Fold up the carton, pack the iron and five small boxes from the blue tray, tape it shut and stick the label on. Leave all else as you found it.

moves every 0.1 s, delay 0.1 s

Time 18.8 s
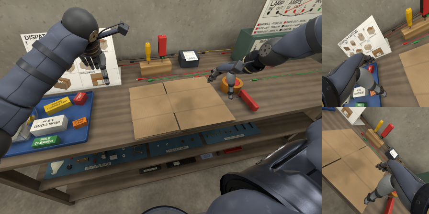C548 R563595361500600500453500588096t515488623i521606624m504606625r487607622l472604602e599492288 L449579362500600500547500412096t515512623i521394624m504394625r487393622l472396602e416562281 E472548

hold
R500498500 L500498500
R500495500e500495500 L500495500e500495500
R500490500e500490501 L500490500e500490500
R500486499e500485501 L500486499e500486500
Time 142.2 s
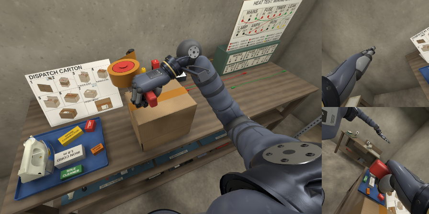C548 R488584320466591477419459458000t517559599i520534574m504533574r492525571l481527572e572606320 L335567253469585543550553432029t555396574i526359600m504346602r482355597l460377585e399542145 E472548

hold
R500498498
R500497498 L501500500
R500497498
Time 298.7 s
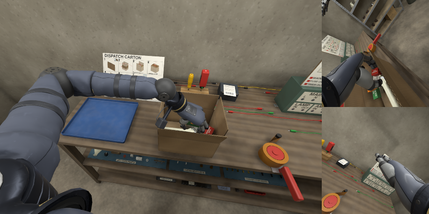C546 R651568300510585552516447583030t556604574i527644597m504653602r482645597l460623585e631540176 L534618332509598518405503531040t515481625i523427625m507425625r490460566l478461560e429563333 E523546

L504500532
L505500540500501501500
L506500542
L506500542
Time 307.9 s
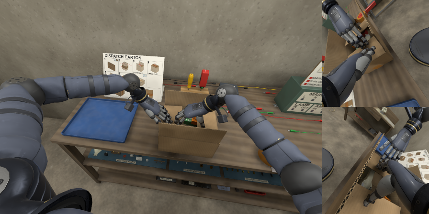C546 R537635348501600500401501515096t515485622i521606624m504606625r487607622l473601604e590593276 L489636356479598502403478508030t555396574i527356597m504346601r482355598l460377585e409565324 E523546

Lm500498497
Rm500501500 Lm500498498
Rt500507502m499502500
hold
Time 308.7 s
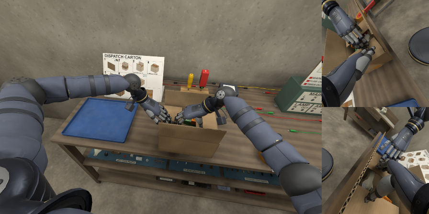C546 R536636349500600500401500515096t515491624i521606624m504605625r487607622l472601604e590594276 L489636356477597502403477508030t555396574i527356597m505345601r482355598l460377585e409565324 E523546

Rt500502501 Lm500501501
hold
hold
Rt500502500
Rt500501500
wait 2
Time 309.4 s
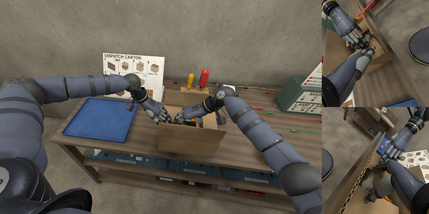C546 R536636349500600501401500515096t515489623i521606624m504607625r487607622l472602604e590594276 L489636356477597502403477508030t555396574i527356597m505346602r482355598l460377585e409565324 E523546

Rt500501500
L500499501
L493483505498496497500
Rt500501500m500501499 L484462510497492492500
L485455511495487488500
L493459510493484485500
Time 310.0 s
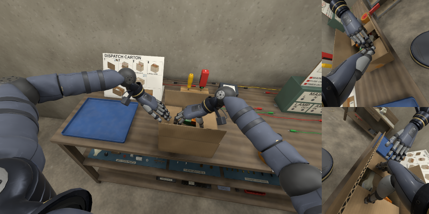C546 R536636348500600500401500515096t515489623i521606624m504607625r487607622l472602604e590594276 L485625359485599498401485500030t555396574i527356597m505346602r482355598l460377585e402562319 E523546

L506471507492482484500
Rt500502500 L518484503491481483500
Rt500504500 L524492500491481483500
Rm500501501 L525494499492481483500
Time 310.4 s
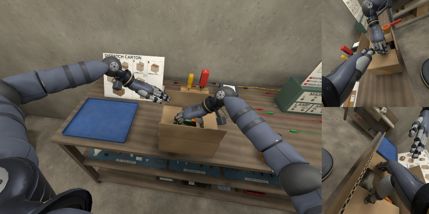C546 R536636349500600500401500515096t515489623i521606624m504607624r487607622l472602604e590594276 L489614361509599486403506476030t555396574i527356597m505346602r482355598l460377585e399562316 E523546

Rt500504501m499500501 L526495503493481482500
Rt500502501 L528497509493481483500e504504503
L528502523494486487500
L526506538497492492500
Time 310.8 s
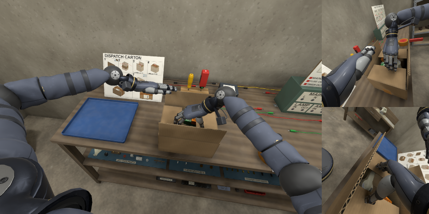C545 R536636349500600501401500515096t515490623i521606624m504607625r487607622l472602603e590594276 L502611362539590482418525448030t555396574i527356597m505346602r482355598l460377585e398564316 E523546

L523513541499496496500
Rm500500501 L518519533
Rt501502500 L510522514
L503521495
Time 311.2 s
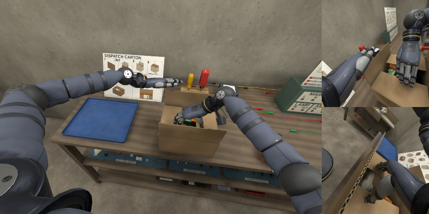C546 R536636348500600500401500515096t515490623i521606624m504607625r487607622l472602603e590594276 L512616378548586482425529441030t555396574i527356597m505346602r482355598l460377585e410571323 E523546

L499518484
Rt500503501 L497513481e491498495
L496509480
Rm500500499 L497508479
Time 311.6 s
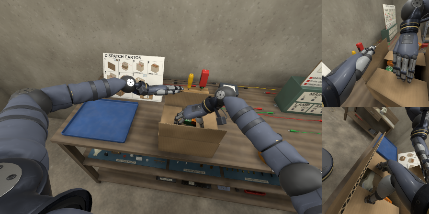C546 R536636349500600500401500515096t515490623i521606624m504607626r487607622l472603603e590594276 L513624373547586483425530441030t555396574i527356597m505346602r482355598l460377585e409573322 E523546

L497508478
Rt501502500 L497510478
Rm501500500 L497512479
R501501500 L497514479m499502502l500501501
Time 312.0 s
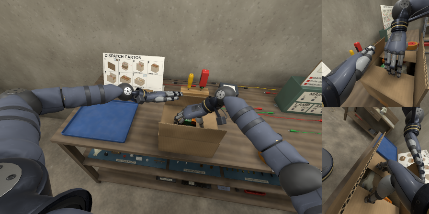C546 R536636349500600500401500515096t515491623i521606624m504607625r487607622l472603603e590594276 L512626364548586484425531441030t555396574i527356597m505345600r482355597l460377584e405572319 E523546

R502487499 L498512485
R504468497m500499501 L499509493m499503503r500501502
R511460495500503500500t500499501 L500512493l501501502
R517461493500506500500t499497500 L499517487
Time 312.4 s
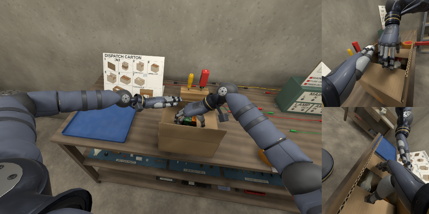C546 R537629348500600500401500515096t516492623i521606624m504607625r487607622l472603603e592592276 L511629359548586485425531441030t555396574i527356597m505346601r483353595l460377584e403571317 E523546

R523466490499509500500t499496500e526488490 L498522484m499502503r499504505
R527470489499511500500 L499524486m499501501r498505505
R529473488499512500500 L500524492500500501500m500499499r497504504l500501501
R529474487500512501500 L501524496503500500500i499500500r497502501
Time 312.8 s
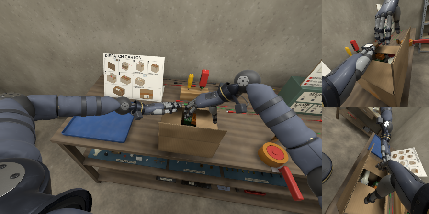C545 R546614344500600500404500528096t515488623i521606624m504606626r487607622l472603603e603587272 L510635354548586485425532441029t555396574i528356597m504348604r484355597l461377585e402573317 E523546

R529473487500512501500 L502524499504501500500r498500500
R529474487499512500500 L502524501504501500500r499501501l499502502
R529474488499512500500 L502524502505500500500i499501501r500502502
R528475488500512500500 L502524502505500500500i499501501r500502502l498503504
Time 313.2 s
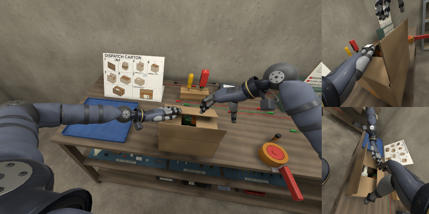C545 R559602337500600500411500545096t515488623i521606624m504606626r487607622l472603603e614584264 L510643354550587493426538445030t555396574i527356596m504347602r481355597l461375583e402580315 E523546

R519483492500508500500 L501519502l498504505
Lr499503503
Li501500500r500503504l498505506
Ll498505505
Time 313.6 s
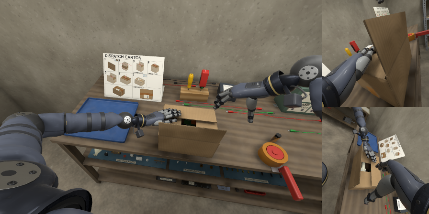C545 R567594334500600501417499556096t515488623i521606624m504606626r487607622l472603603e619581260 L511648355551586500427543447029t555396574i526357597m504347602r482355597l461375583e403587312 E523546

Ll498505505
Lr499501501l498507507
Ll497503502
R501501502 Lr500498498l497502501
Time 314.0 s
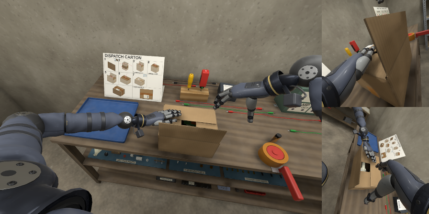C545 R567594334500600500417500555096t515488623i521606624m504606626r487607622l472603603e619581259 L511648355551586500427543447029t555396574i527357597m504347602r482358600l461378587e403587312 E523546

Ll497501500
Lr501498498l497501499
Ll497502499
hold
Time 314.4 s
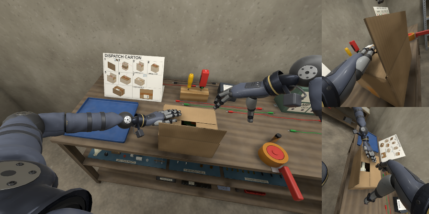C545 R567594334500600500417500555096t515488623i521606624m504606626r487607622l472603603e619581259 L511648355550586500426543447029t555396574i527357597m504347602r482355598l461378587e403587312 E523546

L499498501l497502499
L497481501498500501500l497503501
L491466501e491458511
L480459499e481462497
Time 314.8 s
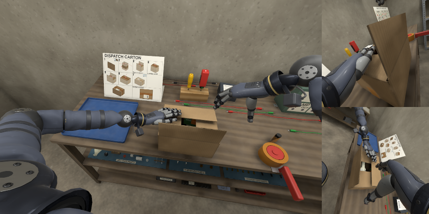C546 R567594334500600500417500555096t515488623i521606624m504606626r487607622l472603603e619581259 L510645354550587499426542447029t555396574i527357597m504347602r483355597l459377583e402582313 E523546

L471457497l501499501e473473482
R499499499 L465456496l502498501
L461457496l503499501
L460459497l502499500
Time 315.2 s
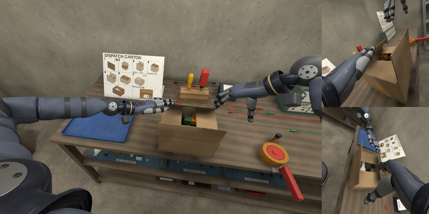C546 R567594334500600500417500555096t515488623i521606624m504606626r487607622l472603603e619581259 L498626354550587498426541447029t555396574i527356597m504347602r483355597l458378585e391567307 E523546

L468465498
L484481499
L496495500
hold
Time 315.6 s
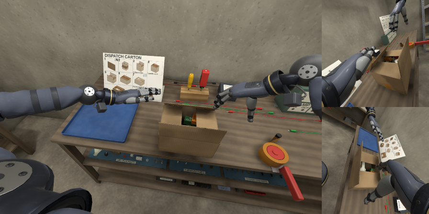C546 R567594334500600500417500555096t515488623i521606624m504606626r487607622l472603603e619581259 L485612353550587498426541447029t555396574i527356597m504347602r483355597l460377585e383559296 E523546

hold
hold
hold
L501500499
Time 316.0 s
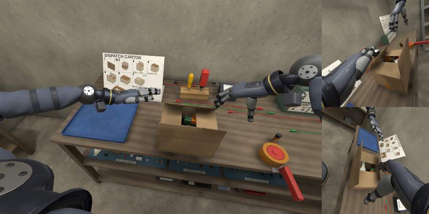C546 R567594334500600500417500555096t515488623i521606624m504606626r487607622l472603603e619581259 L485612352550587498426541447029t555396574i527356597m504347602r483355597l460377585e382559296 E523546

hold
hold
hold
hold
B503500498
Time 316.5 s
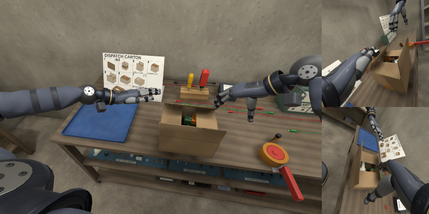C546 R567594334500600500417500555096t515488623i521606624m504606626r487607622l472603603e619581259 L485612352550587498426541447029t555396574i527356597m504347602r483355597l460377585e382559296 E523546

B514500487
B529499472
R504503504499500500500 B541499460
R506504506 B546498457
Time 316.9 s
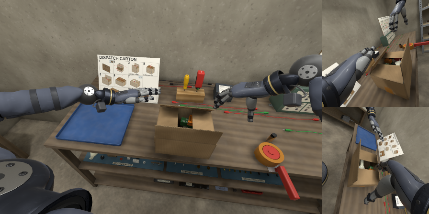C545 R568593334500600501417500555096t515488623i521606624m504606626r487607622l472603603e621581261 L486611353550587498426542447029t555396574i527356597m504347602r483355597l460377585e384559298 E523546

B544498459
B533499469
B517500485
R494496493
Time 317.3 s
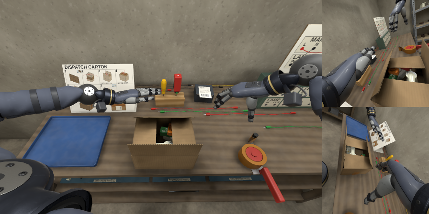C546 R567595333500600499417500555096t515488623i521606624m504606626r487607622l472603603e617581257 L485613352549587497426540447029t555396574i527356597m504347602r483355597l460377585e381559294 E523546

hold
hold
hold
hold
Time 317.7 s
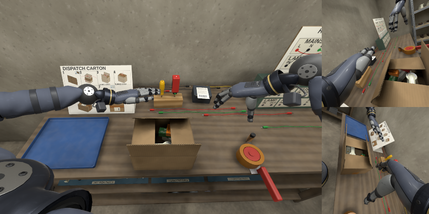C545 R567593334500600500417500555096t515488623i521606624m504606626r487607622l472603603e620581261 L486612353550587498426541447029t555396574i527356597m504347602r483355597l460377585e384559298 E523546

hold
hold
hold
hold
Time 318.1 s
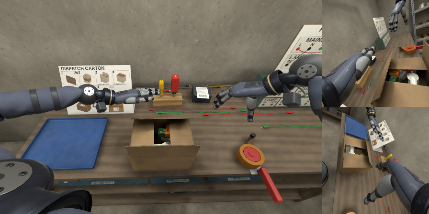C546 R567594334500600500417500555096t515488623i521606624m504606626r487607622l472603603e618581259 L485612352549587498426541447029t555396574i527356597m504347602r483355597l460377585e382559296 E523546

hold
E489501
E464503
E431506
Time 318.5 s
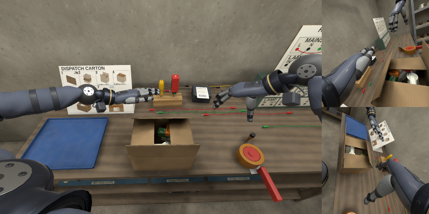C546 R566594335500600500416500554096t515488623i521606624m504606626r487607622l472603603e618581260 L484612352550587498426541446029t555396574i527356597m504347602r483355597l460377585e382559295 E523546

E399509
E377511
E368512
E373512
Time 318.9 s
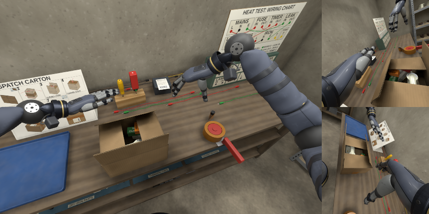C547 R522593350500600500402500520096t515488623i521606624m504606626r487607622l472603603e598580301 L440611337547587517452541423029t555396574i527356597m504347602r483355597l460377585e366558246 E501548

E393510
E425507
hold
hold
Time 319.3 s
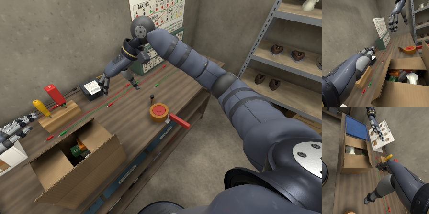C550 R462592345500600500404500471096t515488623i521606624m504606626r487607622l472603603e553579338 L396610294533587537494541409029t555396574i527356597m504347602r483355597l460377585e375557179 E473550

hold
hold
hold
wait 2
R519515506498495502500t500507501i500491501m500493499r500492500l500496502
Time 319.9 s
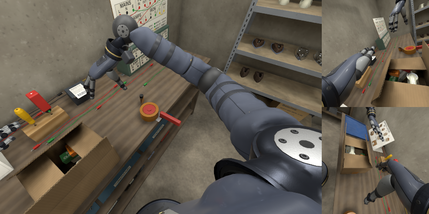C550 R456592343500600500406500465096t515488623i521606624m504606626r487607622l472603603e546579341 L393610287531587539500541409029t555396574i527356597m504347602r483355597l460377585e378557171 E469550

R538531513497490504500t500512501m500488499r500488500
R546537516496489505500t500508501i500493501m500489500r500489500l500495502
R547536516496488505500t500506500i500495500r500496500l500497502
R545536515496488505500t500504500m500499500r500498500
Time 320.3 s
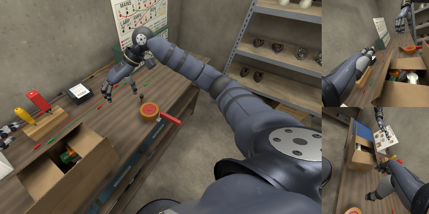C550 R468603347495600496411494454084t515498624i521597625m504596625r487596622l473596606e559586338 L393610287531587539500541409029t555396574i527356597m504347602r483355597l460377585e378557171 E469550

R543536514496489504500t500512501i500493501m500498500
R542535514496489504500t500501500i500499500m500499500
R544536515496488504500t500498500i500501500
R544536515496488505500
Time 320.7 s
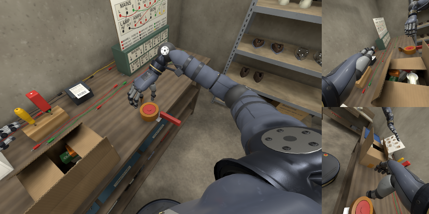C550 R488619353489599488421484440072t515505625i521591626m504593625r487594622l472595607e573591332 L393610287531587539500541409029t555396574i527356597m504347602r483355597l460377585e378557171 E469550

R544536515496488505500
R543536515497488504500
R543536515497488504500
R543536515496488504500
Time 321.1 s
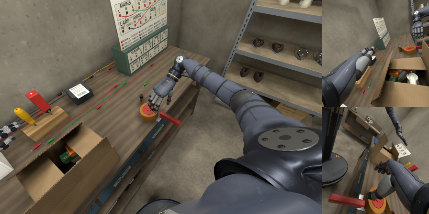C550 R507635360484597480435475428078t515501625i521593626m504593625r487594622l472595607e576594329 L393610287531587539500541409029t555396574i527356597m504347602r483355597l460377585e378557171 E469550

R540533514497489503500
R524520508498493502500
R507506503
hold
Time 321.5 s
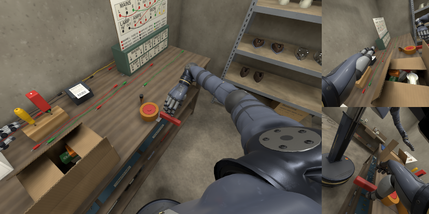C551 R523648364481594472448466422078t515501625i521593626m504593625r487594622l472595607e571594330 L393610287531587539500541409029t555396574i527356597m504347602r483355597l460377585e378557171 E469550

hold
hold
hold
R501500500 L501500501
